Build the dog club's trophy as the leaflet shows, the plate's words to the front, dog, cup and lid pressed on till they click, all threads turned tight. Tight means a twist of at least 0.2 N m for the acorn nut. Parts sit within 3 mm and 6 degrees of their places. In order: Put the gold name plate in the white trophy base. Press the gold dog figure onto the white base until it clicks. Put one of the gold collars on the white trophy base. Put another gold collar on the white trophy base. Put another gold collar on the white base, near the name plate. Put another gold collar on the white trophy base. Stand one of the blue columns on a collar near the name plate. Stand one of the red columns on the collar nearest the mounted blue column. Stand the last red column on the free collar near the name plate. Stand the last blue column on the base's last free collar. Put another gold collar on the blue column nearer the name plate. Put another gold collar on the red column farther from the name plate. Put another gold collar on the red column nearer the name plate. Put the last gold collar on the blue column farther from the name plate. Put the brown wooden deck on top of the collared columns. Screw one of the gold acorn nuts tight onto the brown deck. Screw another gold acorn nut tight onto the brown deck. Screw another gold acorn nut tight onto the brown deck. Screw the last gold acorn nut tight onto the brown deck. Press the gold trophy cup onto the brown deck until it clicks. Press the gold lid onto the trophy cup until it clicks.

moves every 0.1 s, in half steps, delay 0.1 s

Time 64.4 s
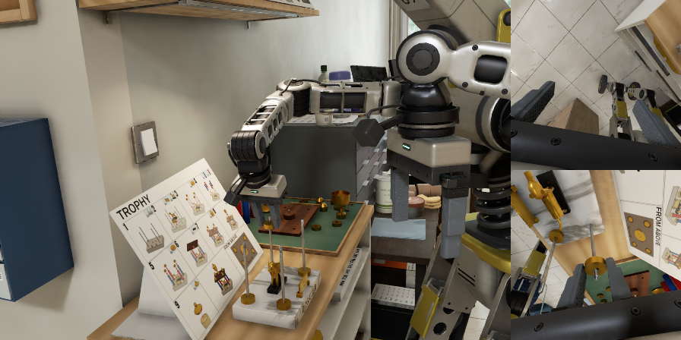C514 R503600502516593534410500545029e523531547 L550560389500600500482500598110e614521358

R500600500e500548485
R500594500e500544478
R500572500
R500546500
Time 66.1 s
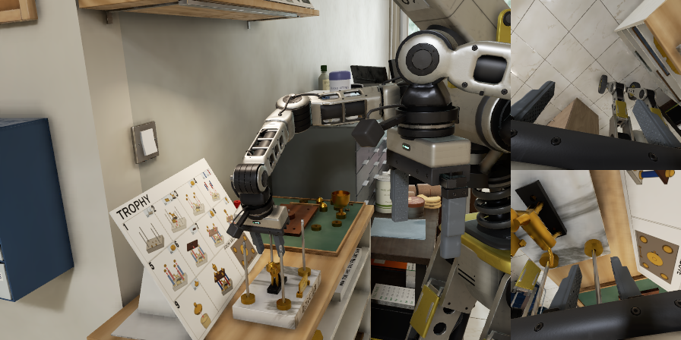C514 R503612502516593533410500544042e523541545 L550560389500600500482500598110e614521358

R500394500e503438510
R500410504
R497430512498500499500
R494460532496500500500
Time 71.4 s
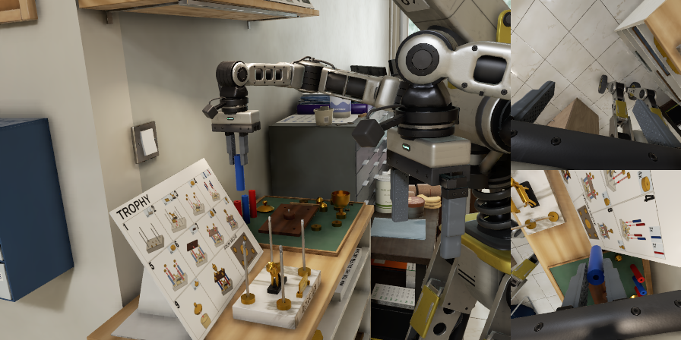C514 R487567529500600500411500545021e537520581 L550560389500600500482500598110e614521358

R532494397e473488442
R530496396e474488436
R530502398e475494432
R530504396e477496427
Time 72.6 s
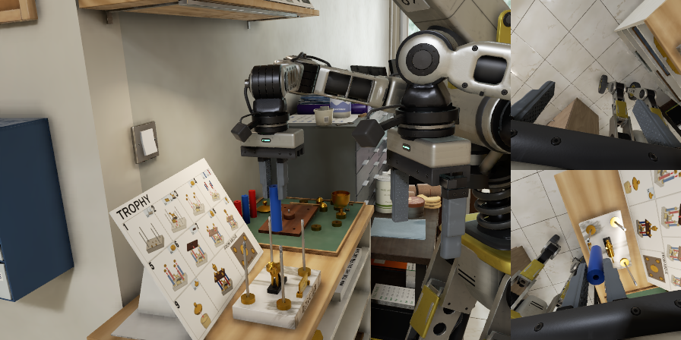C514 R507570463500600500411500545021e526516533 L550560389500600500482500598110e614521358

R500516494
hold
R500500500
hold
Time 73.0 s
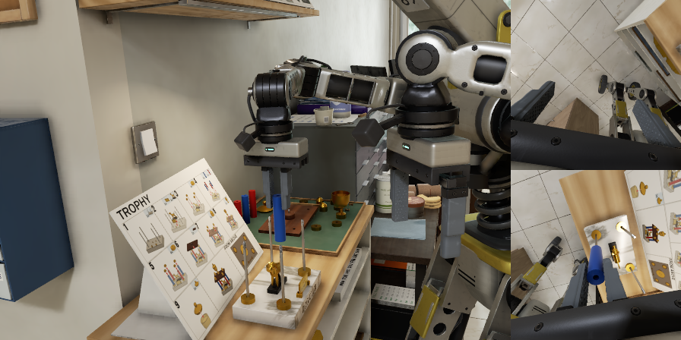C514 R508573460500600500411500545021e526518530 L550560389500600500482500598110e614521358

R502502501
R502510501
R499518502
R499520502498500499500
R500516500
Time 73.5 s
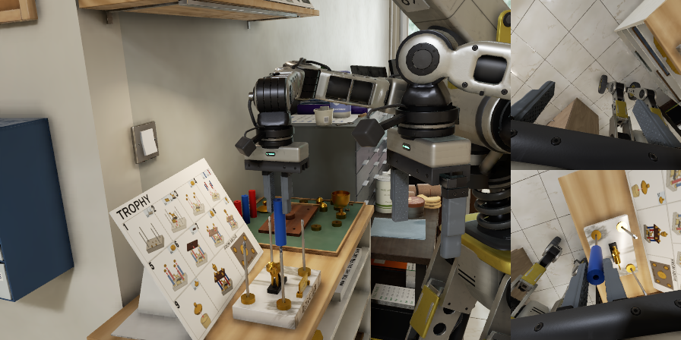C514 R508575460500600500411500545021e526519530 L550560389500600500482500598110e614521358

R500510500
hold
hold
hold
R500520500
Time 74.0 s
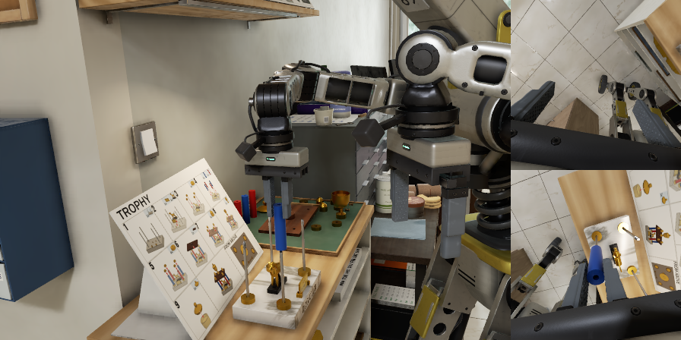C514 R508577460500600499411500545021e525520531 L550560389500600500482500598110e614521358

R500544500
R500570500e494530498
R500586500e494540498
R500592500e496542494
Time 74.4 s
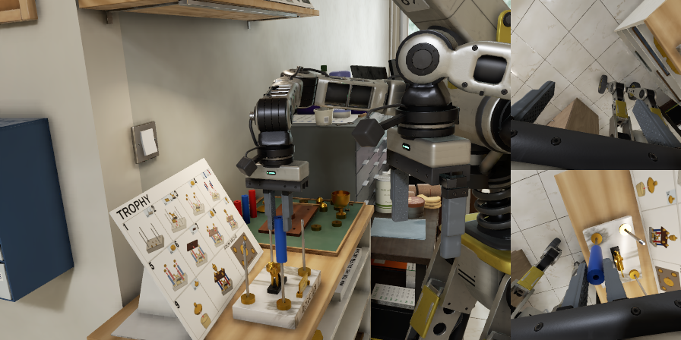C514 R508586460500600499411500545021e525525531 L550560389500600500482500598110e614521358

R500588500
R500564500
R500540500
R500518500
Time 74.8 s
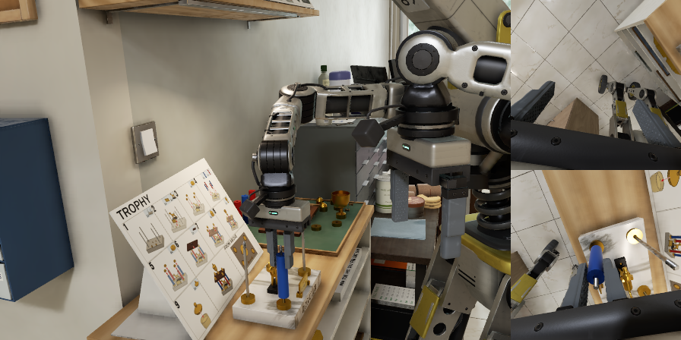C514 R508604460500600499411501545021e524534529 L550560389500600500482500598110e614522358

R500506500
hold
hold
R502500501500500500513
hold
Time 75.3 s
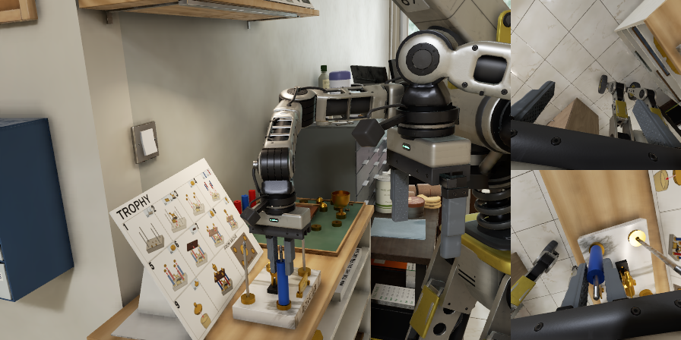C514 R508607460500600499411500545021e524535529 L550560389500600500482500598110e614521358

R500500500
hold
R500496500
R500478500
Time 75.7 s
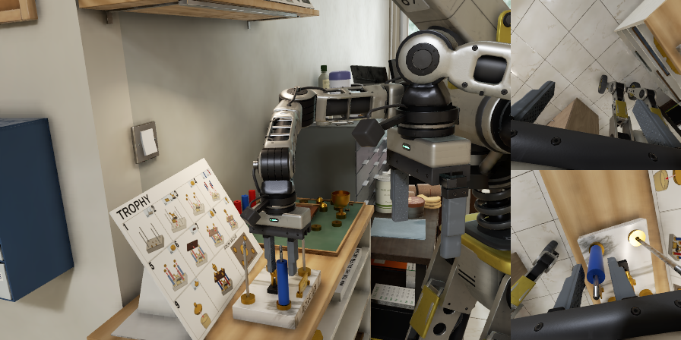C514 R508607461500600499411500545034e524535529 L550560389500600500482500598110e614521358

R500454500
R500428500
R499416504
R497432518e502458518
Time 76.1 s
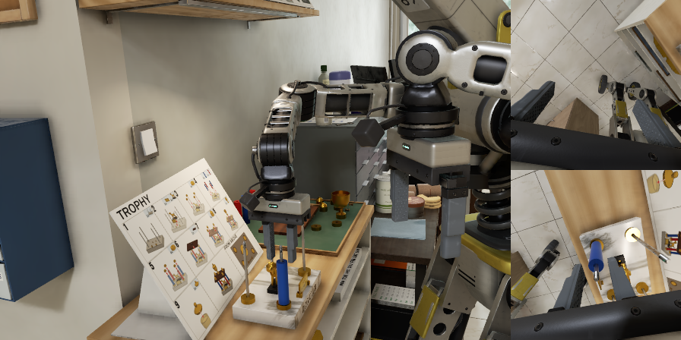C514 R508597461500600499411500545034e524531530 L550560389500600500482500598110e614521358

R492458538
R484478567
R479490593500500500503
R476496604
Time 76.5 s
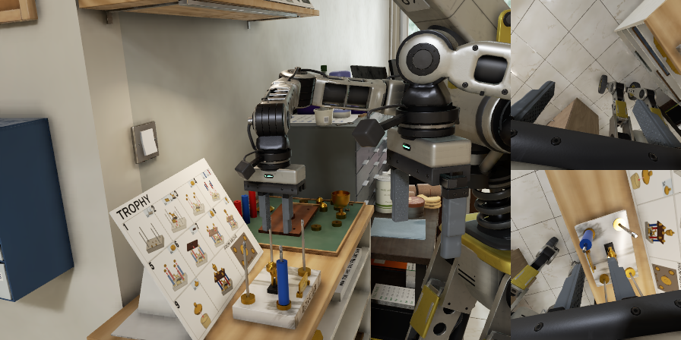C514 R506587469500600499411500545034e524524539 L550560389500600500482500598110e614521358

R475496606e512494591
R475498608503500499500e519494589
R475498608e524500587
R476502609e529504585
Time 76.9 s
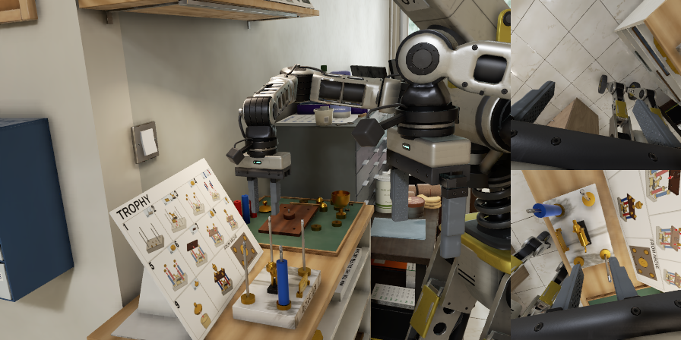C514 R501586492499600499411500545037e527523560 L550560389500600500482500598110e614521358

R476502609e533504580
R475504608
R475508608
R475510608
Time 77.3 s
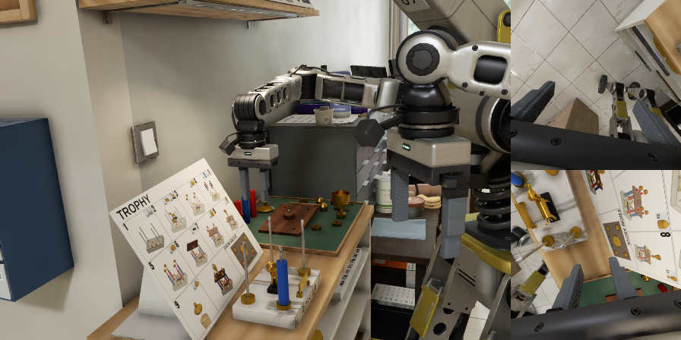C514 R495586516500600499411500545037e534525577 L550560389500600500482500598110e614521358

R475512608
R477514607e539510550
R477516607e537504543
R475518606
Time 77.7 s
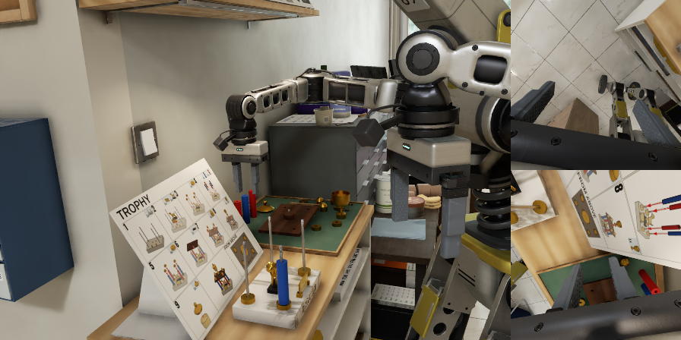C514 R490589540500600499411500545037e542528590 L550560389500600500482500598110e614521358

R475520606
R475520606
R476520604
R477520596
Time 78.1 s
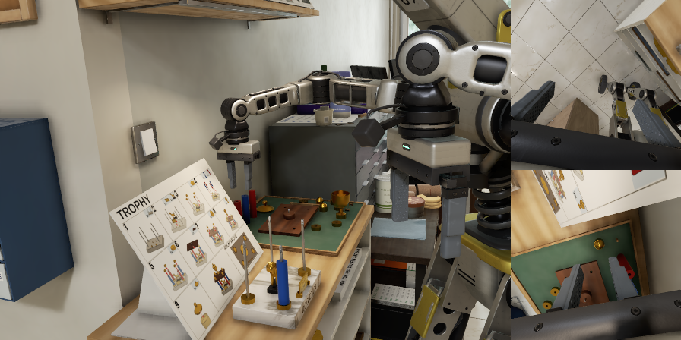C514 R485593563500600499411500545037e548531597 L550560389500600500482500598110e614521358

R480520583
R487522555
R494524526
R497516507
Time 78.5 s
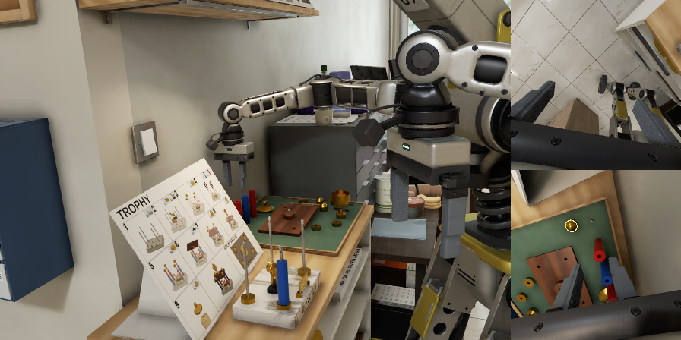C514 R481598581500600499411500545037e550533598 L550560389500600500482500598110e614521358

hold
hold
R500500500
R500502500
R500518500e499498497
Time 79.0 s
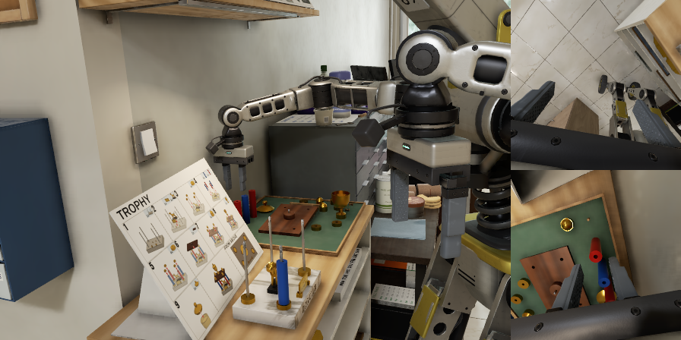C514 R481600582500600500411500545037e550534598 L550560389500600500482500598110e614521358

R502534501
R500550500
R500560500
R500552500
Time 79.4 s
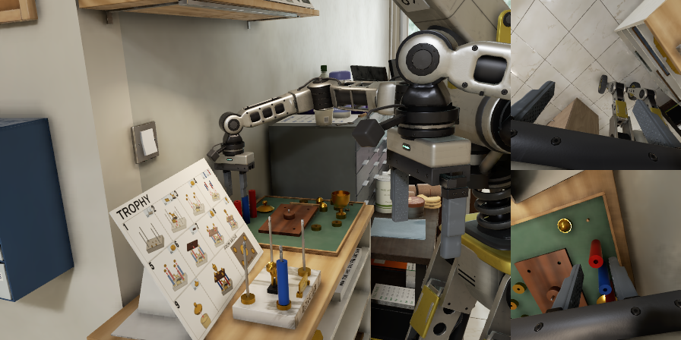C514 R481606582500600500411500545037e549535598 L550560389500600500482500598110e614521358

R500536500
R500518500
hold
hold
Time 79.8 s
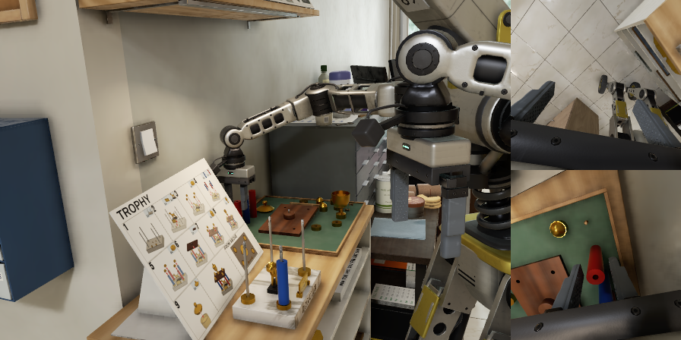C514 R481615582500600500411500545037e548539596 L550560389500600500482500598110e614521358

R502500501500500500478
hold
R500500500
hold
